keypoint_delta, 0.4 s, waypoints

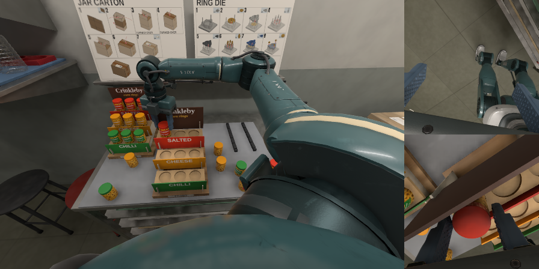R -151 332 416, 0 100 0, 96 0 -28, 51. L -396 160 -92, 0 100 0, 73 0 69, 110. Base. Head -43 42. Camera 553, 0 68 74, 100 0 0

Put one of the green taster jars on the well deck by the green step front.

R501475495498500501498500499 L500499500 B500500500
